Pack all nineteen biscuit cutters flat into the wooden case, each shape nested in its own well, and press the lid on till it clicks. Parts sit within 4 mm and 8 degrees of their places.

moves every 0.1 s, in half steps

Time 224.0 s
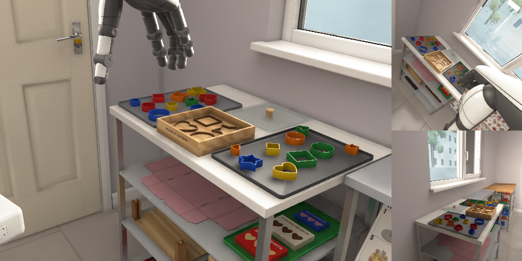C523 R471544440501600500562500579136t521485675i530648677m506649678r482650673l460647646e364508453

R498500501
Ri499500500m500498500
Ri497500500m500473498r500485502l500497502
Ri494500500m501437479r501441491l502469509
Ri493500499m502422446r502416458l509424494
Rm503444439r503429424l511413454
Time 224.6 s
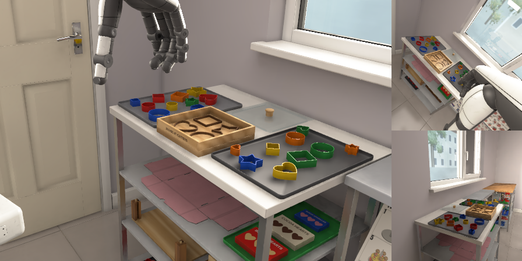C523 R471544440501600500562500579119t521485675i525648677m506601667r483609671l461627654e364508453

R501498502m502477456r501467433l506445432
Rm501495483r501494465l502484452
Rm500498491r501500492l499503479
Ri499501500m500500493r501500498l501501494
R498506509t500506501i499496500m500500495l501501495
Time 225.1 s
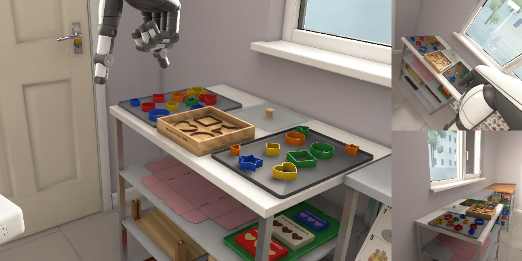C523 R471544440501600500562500579097t521484675i522643678m508561609r486557596l469555588e365508452

R501516520500502500500t500511501i500490500
R502528539500504500500t500513501i500488500
R502542555500506500500t500513500i500489500
R503550565499506498500t500513500i500488500
R501554572501506498500t500513500i500488500
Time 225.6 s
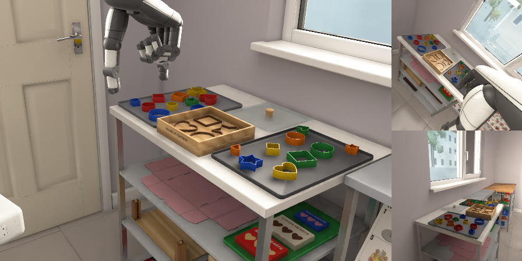C523 R472553451500600500565500576070t522503676i521627678m509562606r486557594l470555585e359507456

R499554573501508498500t500513500i500489500
R495558576501508498500t500512500i500488500
R493558574501508498500t500511500i500488500
R490558573501508496500t500510500i500488500
R490558573501508496500t500510500i500488500
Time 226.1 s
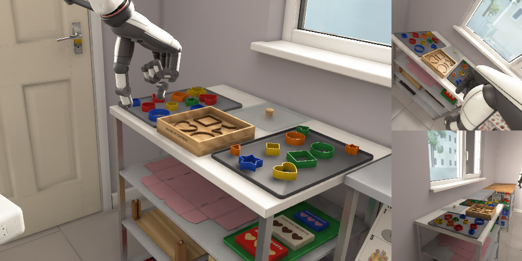C523 R471569471500600500570500571042t522521677i521608678m509562605r486557594l470555585e349508458

R490560573503508497500t500509500i500489500
R495560574503506497500t500510500i500494500
R497564573501506498500t500499500i500498500
R497564573501508498500t500506499i500490498m500500498r500501498l500500498
R497566573503508497500t500502500i500498500m500501500r500501500l501500500
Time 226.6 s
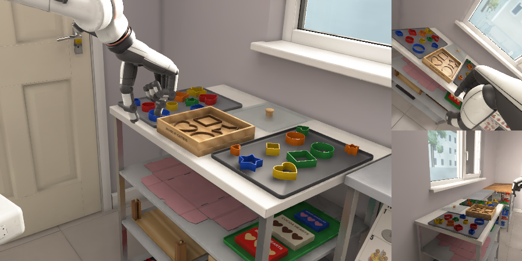C523 R470587491500600500575499566028t521530676i522597678m509561605r486557594l470555584e347508456

R496566571503508497500t500504500m500500501
R497564565503506497500t500503501r500500501l500500501
R497552552501504498500t500508499i500492498m500500499r500500498l500500499
R498538538501504498500t499502500i499500500m500501500r500500499l500500499
R497522521l501500500
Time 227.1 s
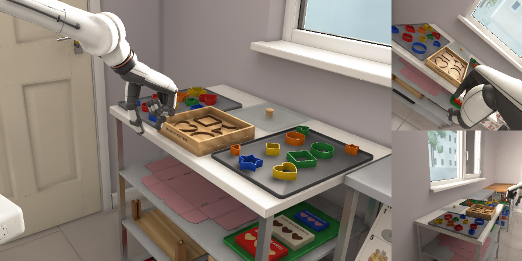C523 R470602507501600501579499562017t522539676i522592677m509562604r486557593l470555584e352507456

R498506509m500500501r500500501
Rt500499500l500500501
hold
hold
B503498500
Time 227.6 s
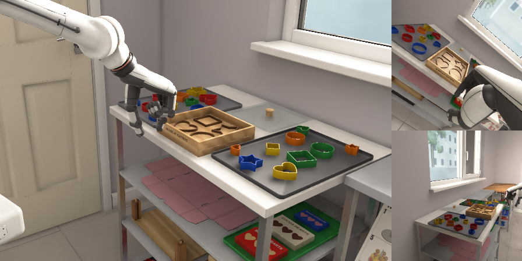C523 R470603508502600502579498562021t521536676i521596678m509562605r486557594l469555585e352507455

B511492500
B521485500
B530477500
B538471500
B544467499
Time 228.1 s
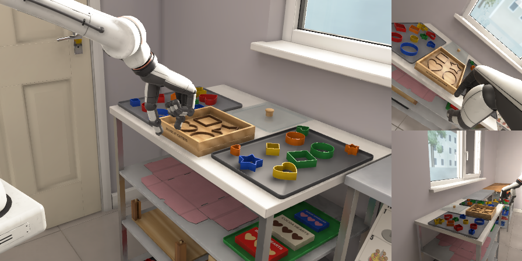C523 R482603512502600502579497561021t521536676i521596678m509562605r486557594l469555585e367507459

B549464499
B550464500
B549464500
B547466500
B541470500
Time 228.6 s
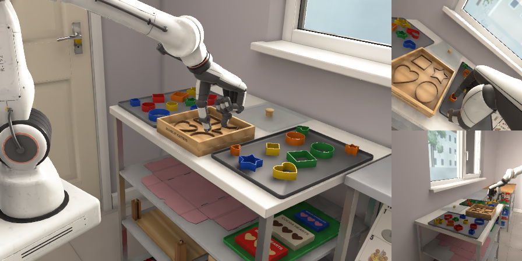C523 R518603521502600502579498561021t521536676i521596678m509562605r486557594l469555585e399507468

B534475500
B526481500
B516488500
B506495500
hold
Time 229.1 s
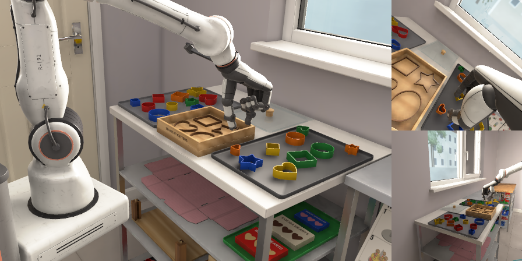C523 R532603525501600502579498561021t521536676i521596678m509562605r486557594l469555585e414507472

hold
hold
hold
R500500500
R500510500i500501500m499500500e500510500
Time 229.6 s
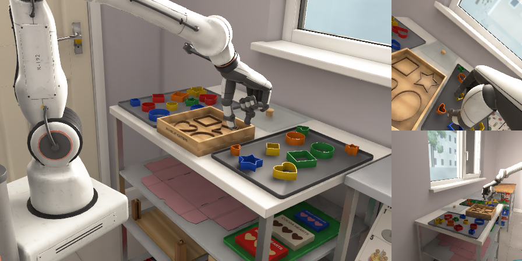C523 R532603525502600502579498561021t521536676i521596678m509562605r486557594l469555585e414507472

R500522500e500524500
R498526499e498530501
R499518498e498522501
hold
R500500500i500500499
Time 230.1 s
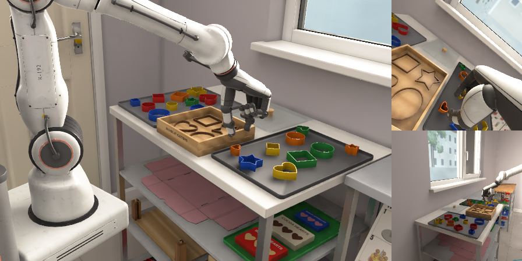C523 R532608525502600502579498561022t521536676i522597678m508562606r486557594l469555585e414513472

hold
hold
Ri500501500
R498506501m499500500
R497518503
R497528503
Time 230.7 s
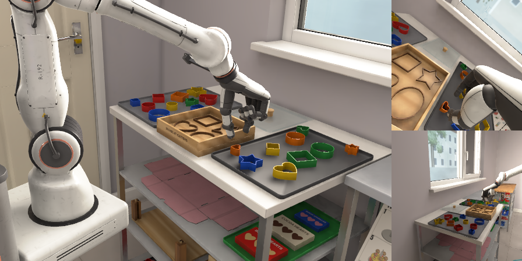C523 R531611525502600502579498561021t521536676i523596677m508562606r486557594l469555585e414513472

R497532505
R495532505i500500501m499500500
R495530503
R497528503501498498500m499500500
R496526501i500500499
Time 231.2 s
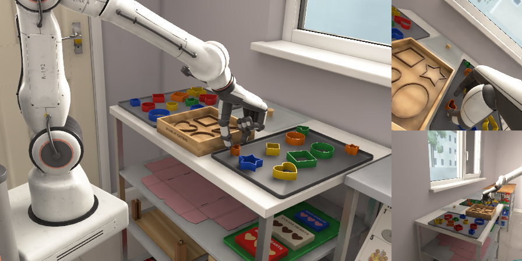C523 R531619526502600502578497562022t521536676i523597679m507562605r486557594l469555585e417513473

R498522501
R500516500i501500500
R500510500m499500500
Ri501500500
Ri501500500
hold
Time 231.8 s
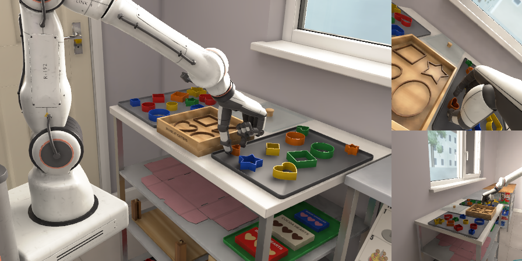C523 R531622527502600502578497562022t521536676i526597678m506562606r486557594l469555585e419513474

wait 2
R499500498t500502500i499500500
R499502498t500504500i499498500
hold
Rt500504500i499497500
Rt500503500i500497500m499500500
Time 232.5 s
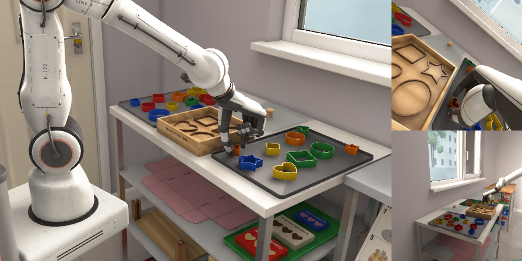C523 R531623526502600502578497562017t521540676i525596678m506562605r486557594l469555585e419513474

hold
Ri500496499
R498496501
R498484501i500497500
R500468500i500499500m499501501
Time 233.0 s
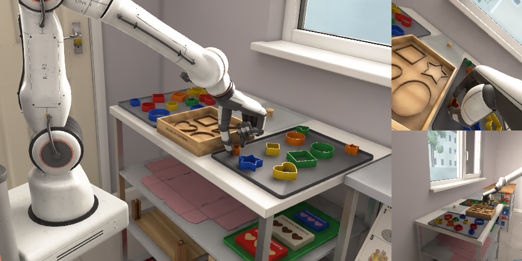C523 R531621526503600502578497562013t521542676i526593678m505561605r486557594l469555585e418513473

R500452500i499499500m500501501
R498444501i498501500m501500501
R490450509498494501500t500504499i498498499m502500498r500500498l501500498
R477464521498486501500t500501500i498500500m502500500r499500500l501500500
R460480537501478502500i498497500r500500501
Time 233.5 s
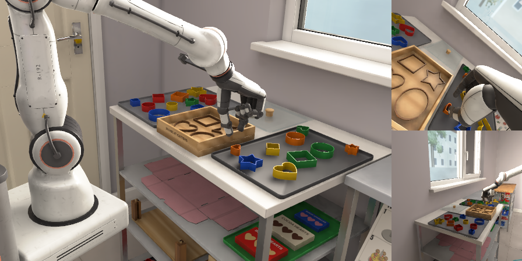C523 R528609529503600502575497566011t521545676i524593678m507561604r486557593l470555584e412513471

R444494548501470502500t500498501r500500501l500500501
R438500554501466502500t500500501i499500499
R433500559502464501500t500505499i500496499m500501498r500500498l500500498
R434500561502464501500t500500499i500499500m499501501r500500499l501500500
R433500559502464501500t500499500m499500501r500500501
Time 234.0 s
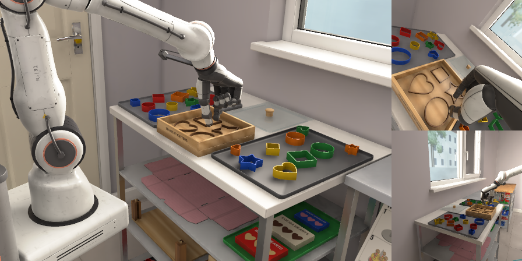C523 R511608544502600502551497586009t521546676i523590678m507562604r486557593l470555584e409513469

R434500557503464503500r500500501l500500501
R434500557501464504500i501499500m499500501
R438500556501466504500
R445502550503470503500i501499500
R458510538503476503500m499500500
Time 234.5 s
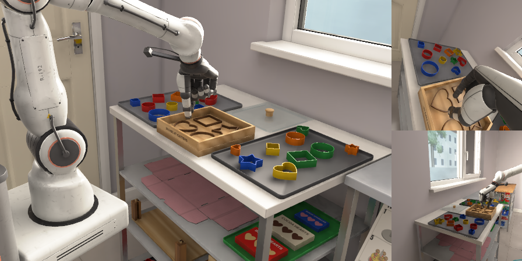C523 R494608559501600502521498598012t521543677i525590678m506561605r486557594l469555585e411513469

R471518524502484501500i501500500
R487512512502492501500
R495504503m499500500
hold
hold
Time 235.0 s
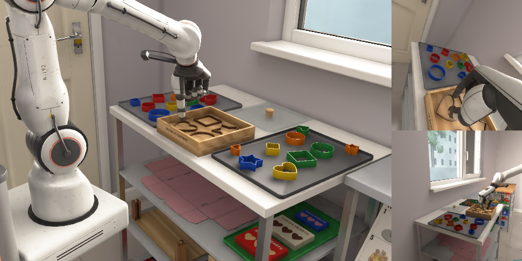C523 R490611563500600503513497599011t521543677i526590678m505561605r486557594l469555585e413513470

R512496491501506502500t500496500i500503500m499500500
R522492480500514500500t500493500i500507500
R535492468500522500500m499500500
R545496459500528500500i500504500m499500500
R553500451500532500500
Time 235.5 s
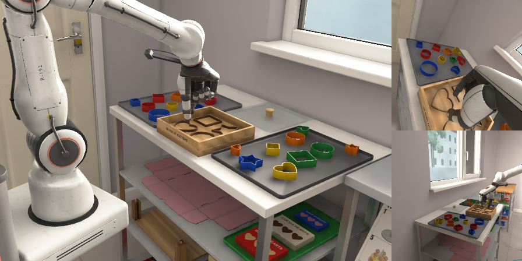C523 R498610556500600503529497596021t521537677i527596678m504562605r486557594l469555585e411513469

R553500449499534498500m499500500
R555500450499534498500i500501500m499500500
R557498450498534499500
R557500450498534499500m498500500
R555498450498534499500
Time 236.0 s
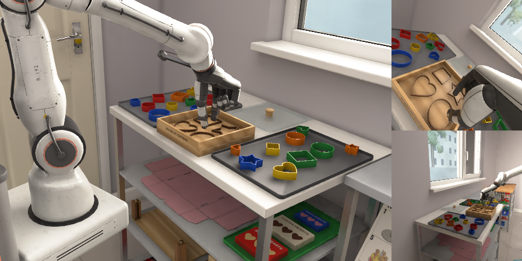C523 R513610543500600504558497581022t521536677i528597678m503561605r486557594l469555585e409513470

R555498450497534497500i500499500
R557500450497534497500i500499500
R552512453498532499500
R547522459498528499500m499501501
R535526468497522497500
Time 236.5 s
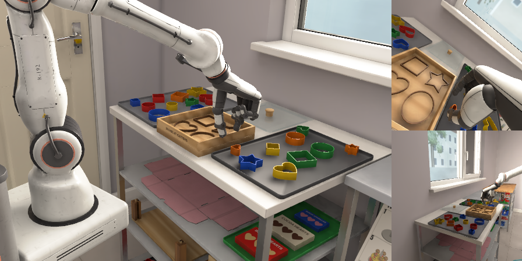C523 R527612530501600503580498560022t521536677i529597678m502561605r486557594l469555585e413513472

R523526479497516497500i500500499
R510516489i500500499m499500500
R501504498i501500500
Ri500500501m498500500
hold
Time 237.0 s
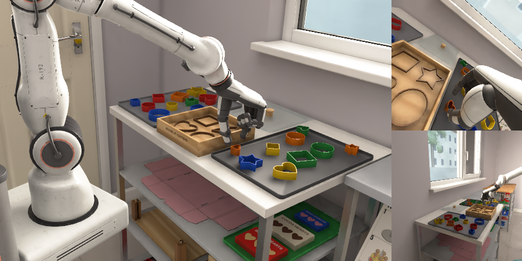C523 R530616527502600502584497554022t521536677i531598678m501561605r486557594l469555585e415513472

hold
Rm500501501
hold
Rr499500500
hold
hold
Rl501500500
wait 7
Rm499501501
hold
hold
Rr499500500
hold
hold
Rr499500500
Rr500500499
hold
hold
hold
hold
Rr499500500
hold
Rr500500499
Rr501500500
hold
hold
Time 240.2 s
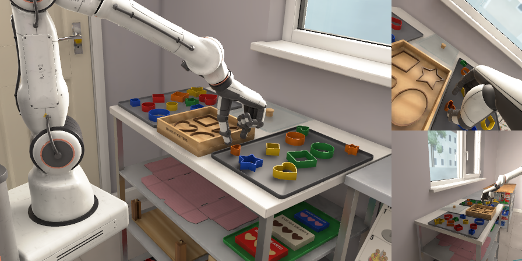C523 R531616527502600502584497554022t521536677i531598679m501561605r484557594l469555585e415513472

Rr499500500
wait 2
Rr499500500
hold
R500502500
R502512499
R500520500
R499524498
R499522498499500498500
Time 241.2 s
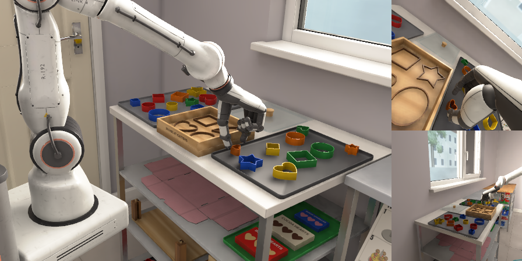C523 R531620527502600502584497554022t521536677i531598679m501561605r483557594l469555585e416513473

R500516500
R498510501
hold
hold
hold
R500500500
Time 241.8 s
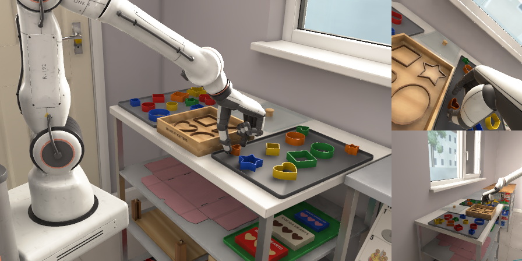C523 R531622527503600501584497554022t521536677i531598679m501561605r483557594l469555585e417513473

Rt500496500i499501499
Rt500492500i501507500
hold
Ri501505500
hold
Rm499500500
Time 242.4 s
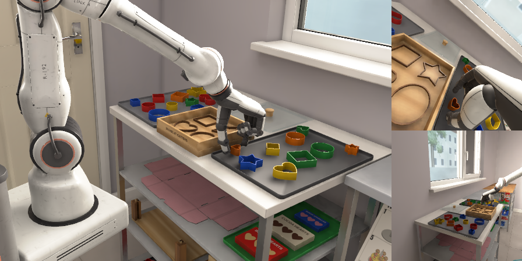C523 R531622527503600501584497554034t521528677i532605678m501562605r483557594l469555585e418513473

hold
Ri499500500
hold
Rt500502500i496505500m500501500r501500500
Rt500504500i496499500
Rt500502500i497503500
Rt501508499i499493499m500500498r500500498l501500498
Rt500501500i498500500m500500501r500500499l501500500
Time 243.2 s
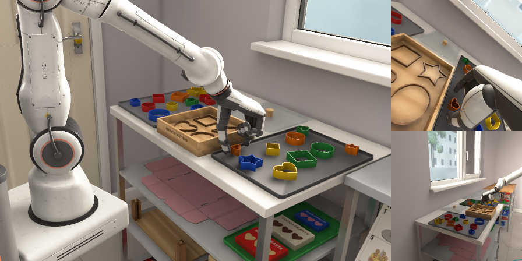C523 R531622527503600501584497554032t521532677i529608678m501562605r484557594l469555585e418513473

Ri498494500m500500501
Rt500503500i499499500m500500501l501500500
Rt501515497i501487498m500501497r500501497l501501497
Rt500499500i499500500m500501501r500500501l501500500
Ri499499500r500500501
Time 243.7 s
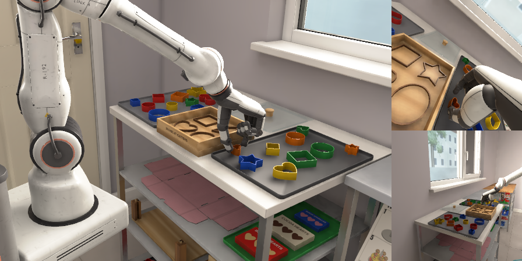C523 R531622527503600501584497554018t522542675i529602678m501561603r484557592l469556583e418513473

Ri498501501
Ri498499500
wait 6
Rt500501500i498502500
Rt501512498i500491498m500501498r500501498l501500498
Rt500499500i498499500m500501501r500501500l501500500
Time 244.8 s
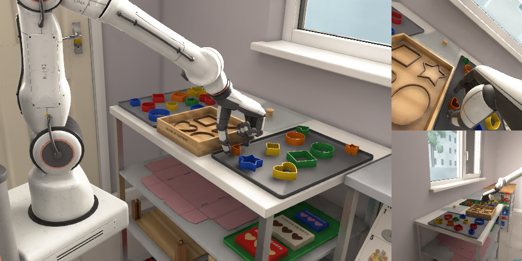C523 R531622527503600501584497554030t521533677i528608678m501561605r484557594l469555584e418513473

Rt500497500r500500501
Ri498500500
Ri498498500
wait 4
Rt501508499i500494499m500501500r500500499l501500499
Rt502519496i501482496m500500496r500500496l501501497
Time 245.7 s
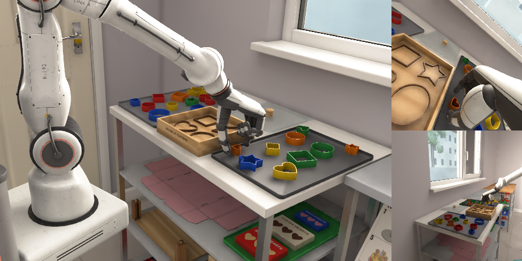C523 R531622527503600501584497554029t521533676i528607678m501561604r484557594l469555584e418513473

Rt502529492i502472493m500499495l501501496
Rt499492502i498505501m500500499r501500499l501500500
Rt498482504i496510503m500501505r501500503l501499503
Rt499479505i498514504m499501505r500500503l500500503
Rt500493501i500499500m499500503r500500502l501500502
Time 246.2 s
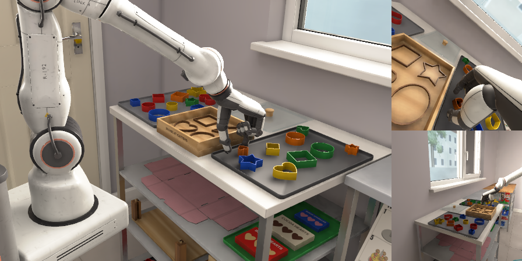C523 R531622527503600501584497554027t521534677i528604678m502561603r485557593l469555584e418513473

Ri500496500m499501502
hold
Rt500496500i498499500
R500488500t500491500i498505500
R500472500t500486500i497511500
R499460498t500483500i501515500
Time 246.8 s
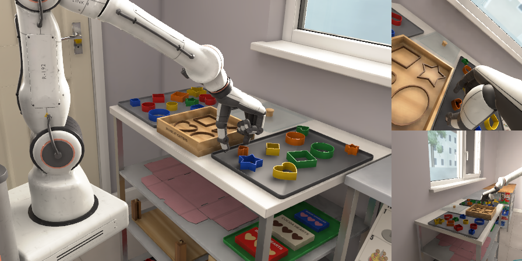C523 R531620527503600501584497554040t521524677i528610679m501561604r485557594l470555585e416513473

R499458498t500485500i501514500m500501501
R507470496501504502500t500491500r499500500
R516488492501510502500i499504500
R521498486500514500500i495501499
R521500486500514500500i495500499
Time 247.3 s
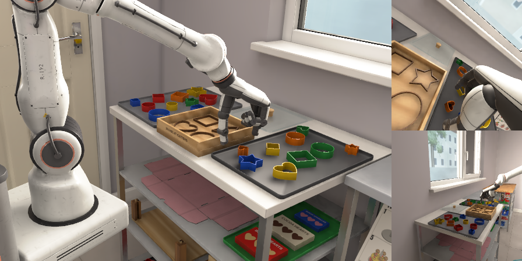C523 R534614525502600502587497549062t521510677i527623679m501562605r484557594l470555585e415513472

R514498490498510501500
hold
Ri499500500
hold
R500500500i498497500m501500501r501500499
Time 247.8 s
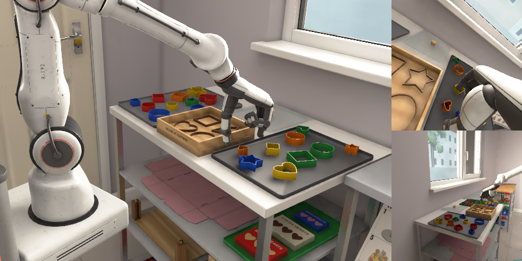C523 R536614524502600501589498545062t521510677i524624678m501562605r484557594l470555585e416513473

R500502500t500506500i498492500
R499506498501500498500t500511500i498487500
R499510498t500511500i499487500
R499510498t500510500i499488500
R500510500t500509500i499488500m500501501
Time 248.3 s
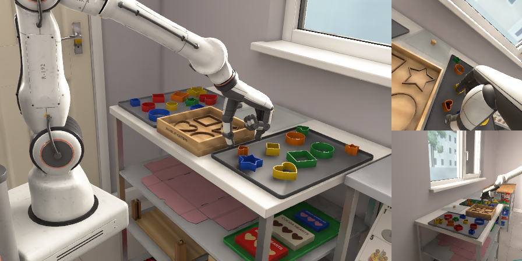C523 R536616524503600502589497545043t521523677i523613678m502560604r485557594l470555585e417513473

R498510501t500509500i499488500
R498510501t500509500i499488500
R499510498t500503500i499489500
R499510498t500503500i499488500
R500510500i499498499
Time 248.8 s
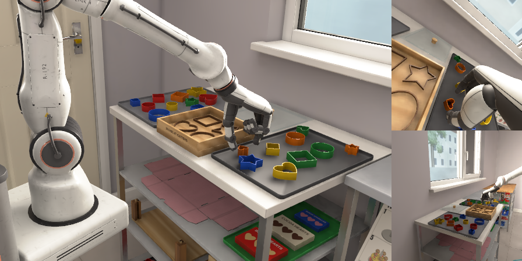C523 R536619524503600501589497545031t521531677i523609679m501559602r485557594l470555585e418513473

R498510501t501510498i500489498m501503501r500501498l500500498
R498510501t500503500i499496500m500503503r500501500l501500500
R500510500i499490500m500502503r500500501
R499508498t500504499i499493499m500502502r500499500l501500500
R499506498t500499500i499500500m500502503r500499500l500500501
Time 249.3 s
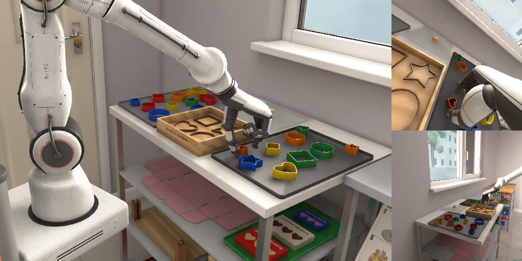C523 R536622524503600501589497545024t522538676i523607678m502560602r485557593l470555584e419513474

R500506500500502500500t500498500i499496500
Ri499491500r500500501
Rt501509498i500488498m501502501r500501498l501500498
Rt502521495i501478496m501501498r500500496l501501496
Rt503529492i502471494m501500496r500500496
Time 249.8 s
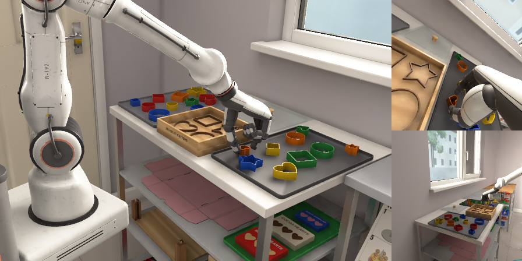C523 R536622524503600501590497544016t522544675i524603677m502560601r485557592l470556583e420513474

R498500499t499490502i498503501m500502505r500500502l500500502
Rt499492502i498501501m501503506r500500503l500499503
R500500500t499500500i499494499m502503502r500501499l501500499
R502502501t501510498i499485498m503501497r500500496l501501496
Rt500497501i498501500m503502504r500500501l501500501
